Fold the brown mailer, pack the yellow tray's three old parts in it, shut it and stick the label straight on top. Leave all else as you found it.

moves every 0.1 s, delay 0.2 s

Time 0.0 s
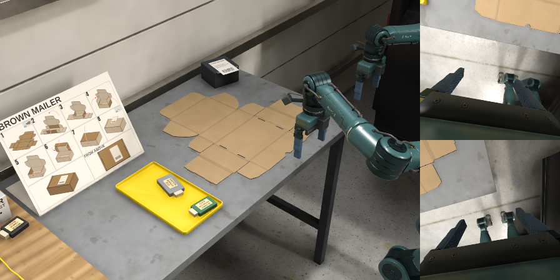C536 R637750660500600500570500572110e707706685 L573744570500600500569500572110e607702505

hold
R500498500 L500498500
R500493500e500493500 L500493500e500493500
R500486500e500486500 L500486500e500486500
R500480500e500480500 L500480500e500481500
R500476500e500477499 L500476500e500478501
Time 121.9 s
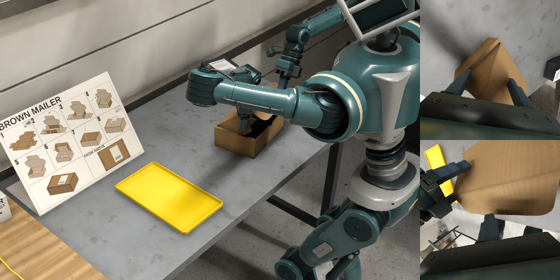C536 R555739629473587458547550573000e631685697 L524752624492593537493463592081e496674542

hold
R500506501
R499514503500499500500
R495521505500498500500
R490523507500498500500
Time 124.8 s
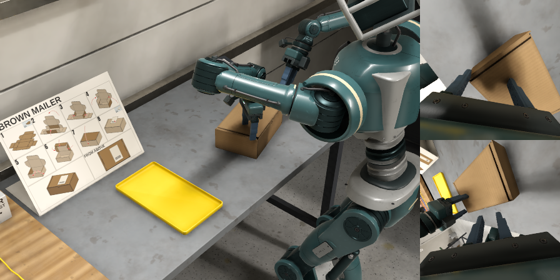C536 R562741658458582461556557560032e658687698 L531763619495600498477500597080e500675561

R498498531497516507500 L499492499500501500500
R498497531497516507500 L497482499500504499500
R498496530497516507500 L492478500502509499500
R497497530497516506500 L488480500503514498500
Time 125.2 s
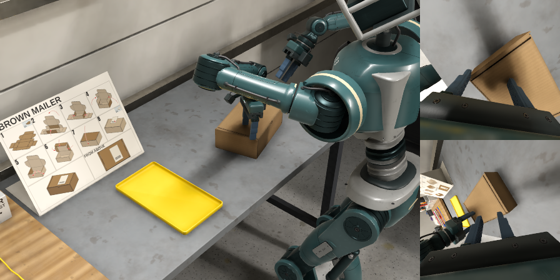C536 R561740671441575469562566543032e668689696 L530759618495600498480501598080e500673560

R497497530496516506500 L486484500504516498500
R497497530496517507500 L485485500504517498460
R496498529497517507500 L486486499503517498460
R495500529497516507500 L486487499503516498460
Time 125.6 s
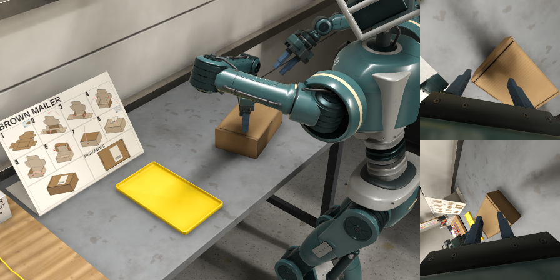C536 R559738684428567481563574524032e674689694 L525752618498600504503496600074e498670552

R491501528497516507500 L486488500504516498461
R489503526497516506500 L486488500504516498500e498497484
R486505523497516506500 L486488499504516498500
R483506523497516506500 L487488499503516499500
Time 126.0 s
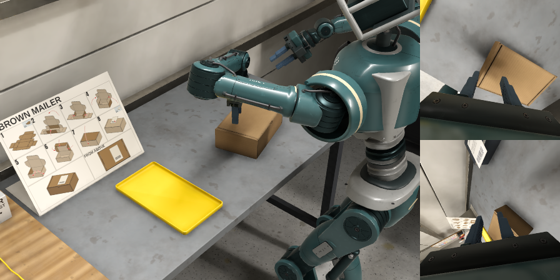C536 R556739695420559497559580505032e674690694 L519746618502600509526491596038e497670544

R481507521497516507500 L489491499502513499500
R480509521497517507500 L492494500502509499500
R480509521497517507500 L496497500
R480508521497516507500 L499499500500501500500
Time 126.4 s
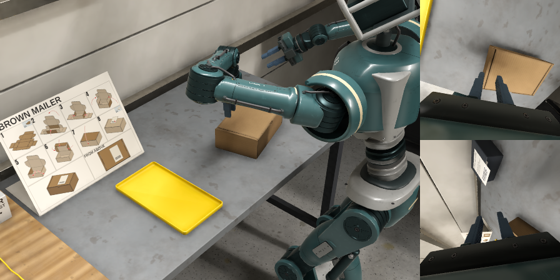C536 R547742704416552514551585488032e668696695 L514742617506599512544486589026e496670539

R480508521497517507500e480526499
R479508521497517507500e478531496
R479508521497517507500e477538492
R481509521497516506500e477541488
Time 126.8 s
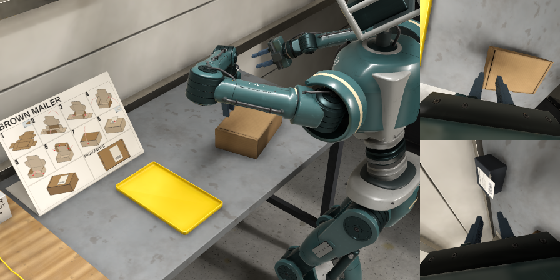C536 R538745713416544532537589473032e659708695 L514742617506599512545486588026e496670539

R485507517498513505500e480533488
R490504512498509504500e485523490
R495502506499505502500e492512495
hold
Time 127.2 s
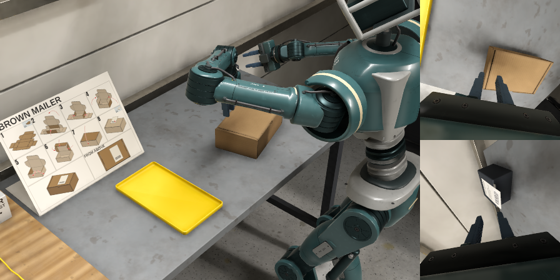C536 R532749720420540545524590463032e651722690 L514742617506599512545486588026e496670539

hold
hold
R497506501504500502500e497514492
R493514503508501505500e494530481
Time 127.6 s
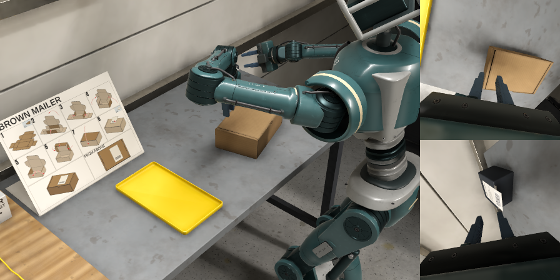C536 R531749720421540547523590463032e650723690 L514742617506599512545486588026e496670539

R490522503512501508500e490546468
R487526506515501509500e483555455
R481528512515501508500e467553446
R476526518512502506500e452540445
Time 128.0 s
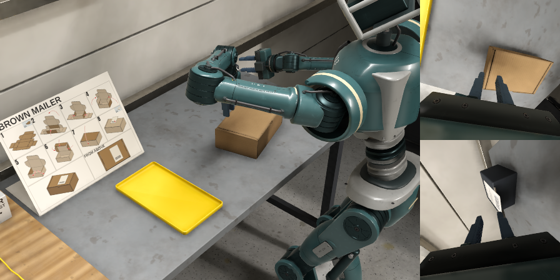C536 R526759723418521553512597480032e646740677 L514742617506599512545486588026e496670539

R478519515507501503500e455520463
R484510510e470504484
R491500506e485498497
Re495499500
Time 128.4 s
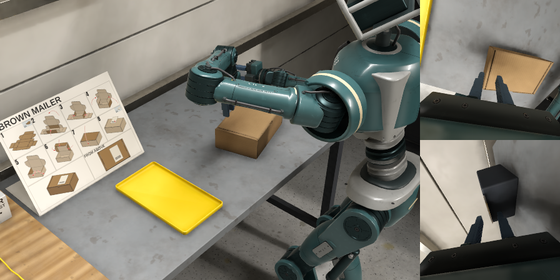C536 R518765728418513555508599489032e629750662 L514742617506599512545486588026e496670539

hold
R500500500499500501468
hold
R500500500500500500500
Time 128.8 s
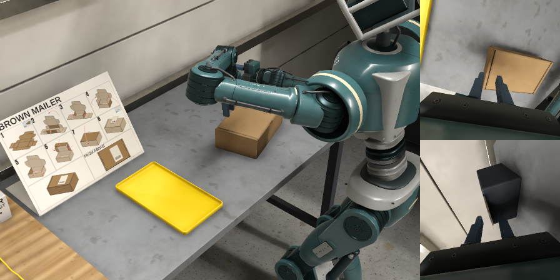C536 R517765728417512555507599488031e628750661 L514742617506599512545486588026e496670539

hold
hold
hold
hold
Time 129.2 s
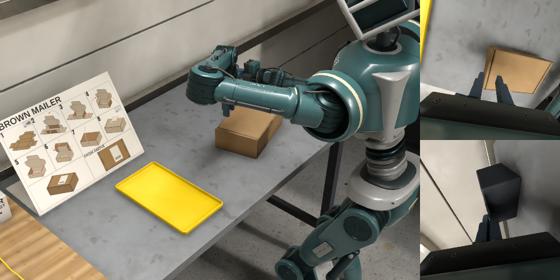C536 R517764728417512555506599488000e628750661 L514742617506599512545486588026e496670539

hold
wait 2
R501494499
R502485497
R504479493e515494514
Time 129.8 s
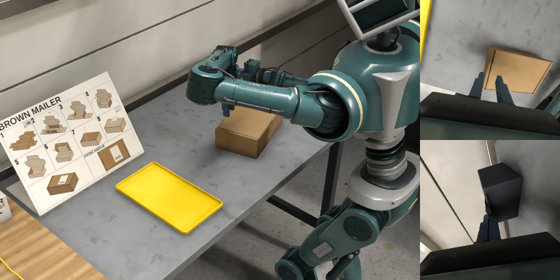C536 R517764728417512555506599488000e629750662 L514742617506599512545486588026e496670539

R506478490e517494513
R511474480e525496512
R516472468500497499500e533496511
R520476459499491499500e540491515
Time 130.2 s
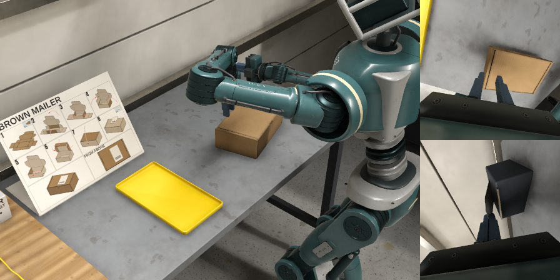C536 R520754723418512555507599488000e637747668 L514742617506599512545486588026e496670539

R521483456498486498500e542483520
R520490457497484497500e541478522
R519493457497482497500e536473521
R518494458497481497500e533470520
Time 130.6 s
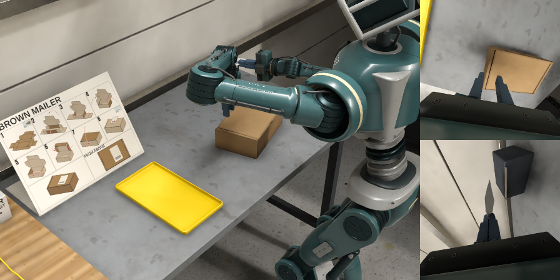C536 R528746708411516543511599487000e654741675 L514742617506599512545486588026e496670539

R519494458497482497500e529468519
R518495456498483497500e525470516
R517496453498484498500e520474511
R514498451498487499500e514489502
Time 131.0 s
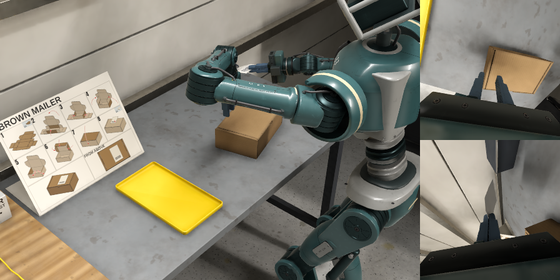C536 R538743687404522516520597487000e666729683 L514742617506599512545486588026e496670539

R511502448498492499500e508505494
R507506447499496499500e502520486
R504506447500498500500e498528479
R503508448e496532474
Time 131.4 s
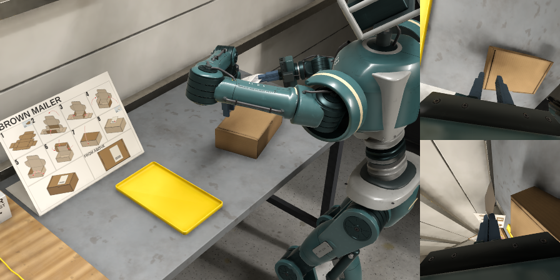C536 R543744668403524503523597488000e671730681 L514742617506599512545486588026e496670539

R502511451e495532471
R499514463e494526475
R496514477
R496510490
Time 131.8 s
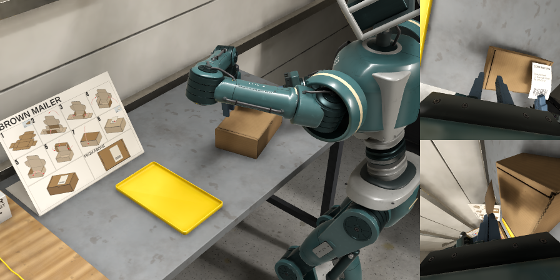C536 R544748646403523502523597488000e669743669 L514742617506599512545486588026e496670539

hold
hold
hold
hold
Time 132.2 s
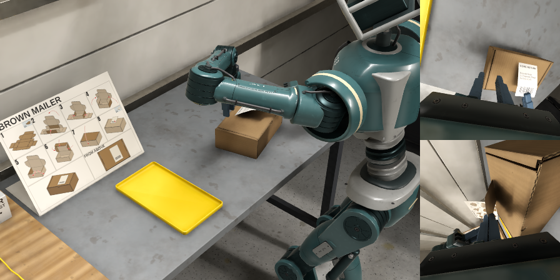C536 R543751643403523502523597488000e668745667 L514742617506599512545486588026e496670539

R502508500 L504503512499500501500
R504516499 L509507525497500501500
R505519499 L514512538495500502500
R504517499 L517515545494500503500e516503560
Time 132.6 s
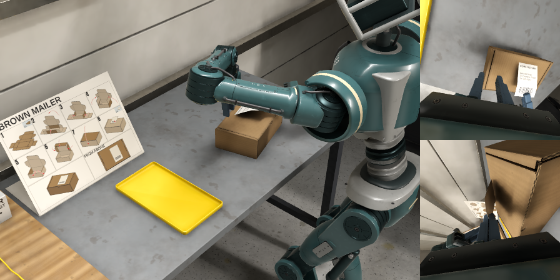C536 R544753643403524502523597488000e669746665 L515743621505599511545488588026e497671546

R503511499 L518517548495500503500
L518520547495500503500
L517529541497500502500
L515537534498500502500
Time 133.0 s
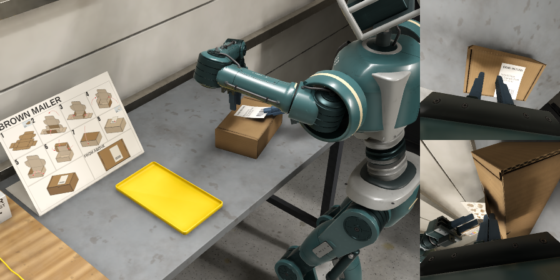C536 R545759642403523502523597488000e672747662 L522749640502600503545497589026e505675571

L508532519
L502521507e506511508
L499509500e500502499
L499504499501500500500e499500499
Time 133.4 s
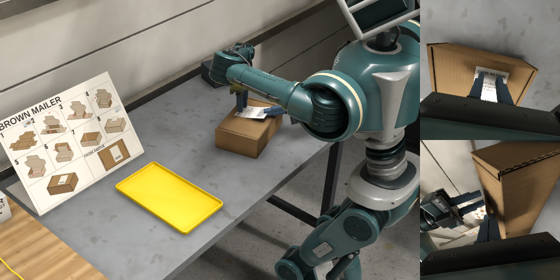C536 R545759643403523502523597488000e672747662 L527762652500600499545501589026e512683583

hold
hold
R500499500500500500514
R500497500
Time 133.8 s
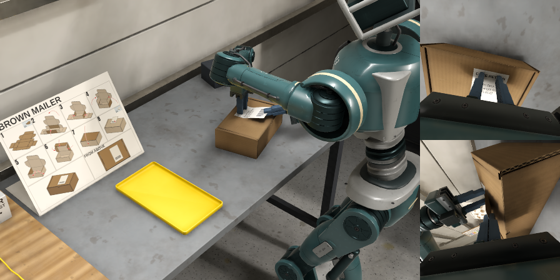C536 R545759642403523502523597488000e672747662 L527763652500600500545500589026e512683583

R500496500
R502496500
R510496499
R520497499501499500500
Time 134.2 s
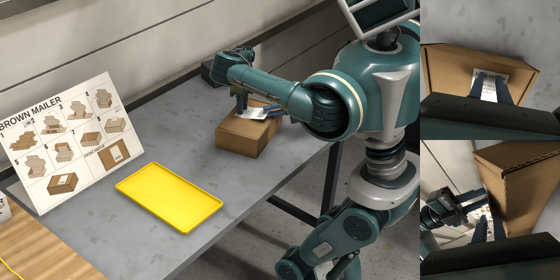C536 R545757642403523502523597488014e671747662 L527763652500600500545500589026e512683583

R527501496507498500500e527488499
R530505493513497500500
R523510492516496499500
R512516493517496499500
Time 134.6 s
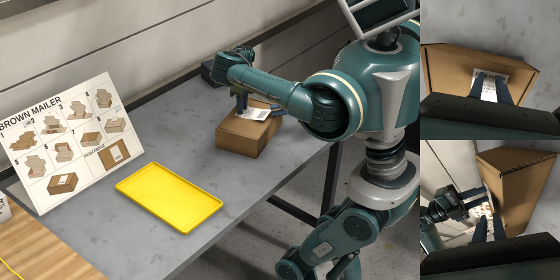C536 R555757641403523502523597495014e682742661 L527763652500600500545500589026e512683583

R503520494517496500500
R497521495516496500500 L500504499
R492516497512497499500 L504504496
R488511498506499499500 L510504493
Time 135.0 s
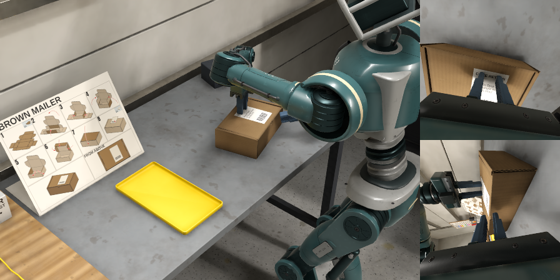C536 R559764638403523502523595521014e685744657 L527763652500600500545500589026e512683583

L518505489
R497502500 L523505487
R498501501500499500500 L526505486
L526505485e500497500
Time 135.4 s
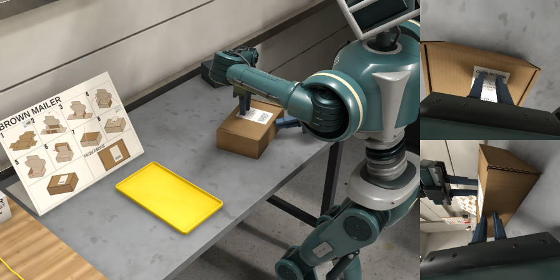C536 R556768638403523502523593530014e682746656 L531763649499600501545500589026e511681582

R499500501 L526505485e501496501
L524505486e501498501
L520505489
L516505491
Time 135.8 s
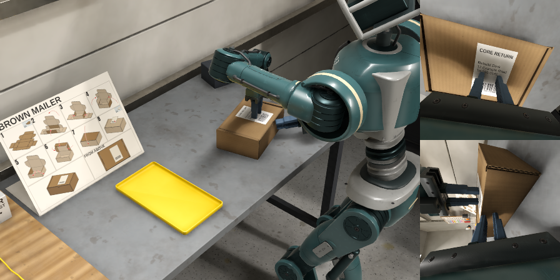C536 R556768637403523501522593530014e682746656 L541763644498600501545500589026e511679582

hold
hold
L503504498
hold
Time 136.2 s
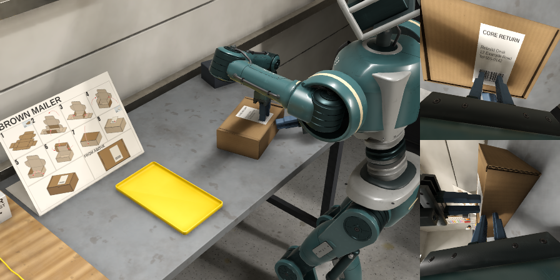C536 R556768637403523501522593530014e682746656 L546763642499600501545500589026e512679582

L502502498
L501492498
R501500501 L499480497
R510497504 L488468489
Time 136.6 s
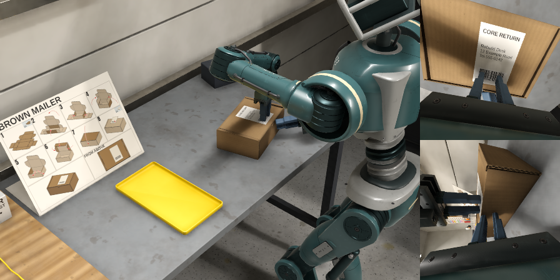C536 R556768638403523501522593530014e682746657 L547763641499600500545500589026e511678582

R520491508 L479463478500500500540e484475470
R525481517 L473464472500500500540e483475464
R524471526500500500540 L471468469499500500540e483481460
R521466531500500500540 L470471468499500500540e484484456
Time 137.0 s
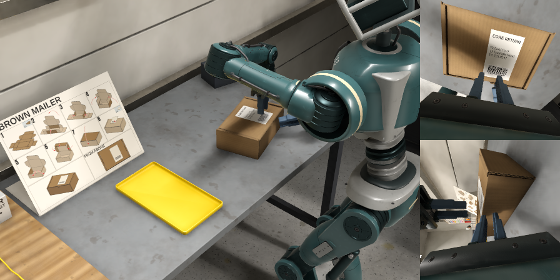C536 R562765641403523502523593530014e689739659 L541750635500600501545500589034e506669570

R518464532500500500540 L471472469500500500540e488486458
R517463532500500500540 L477477476500500500534
R516464530500500500540 L484484483
R512472524500500500540e513467505 L491492491
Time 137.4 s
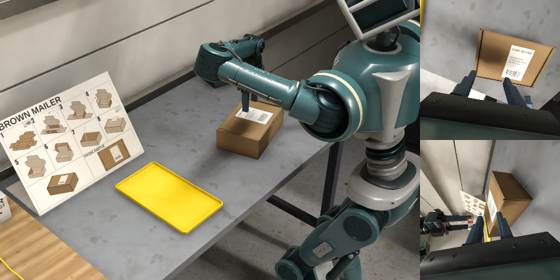C536 R571750654403524502523593530038e697719670 L529737621500600501545499589070e500663553

R508481516500500501538
R504490509
hold
hold
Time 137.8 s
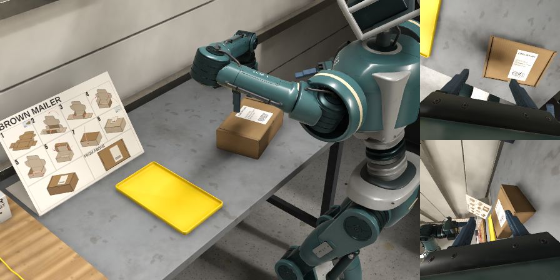C536 R575740664403523501523593530074e701709672 L526734618500600501545500589090e500663549

R500500500
hold
hold
hold
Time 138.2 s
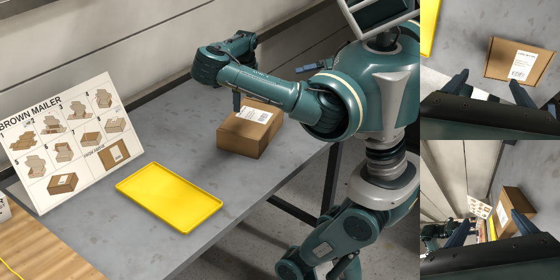C536 R575739664403523502522593530090e702709672 L526734618500600500545500589090e500663550

hold
hold
hold
hold
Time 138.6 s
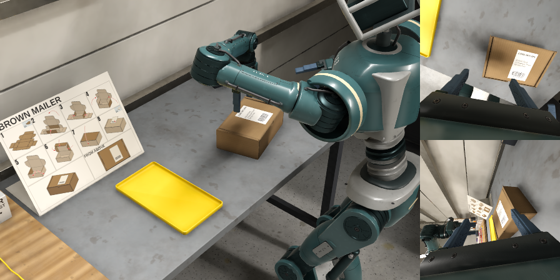C536 R575739664403523502522593530090e702709671 L526734618500600500545500589090e500663550

hold
hold
hold
hold
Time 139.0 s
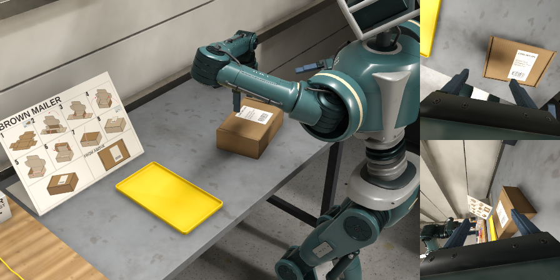C536 R575739664403523502522593530090e702709671 L526734618500600500545500589090e500663550

done
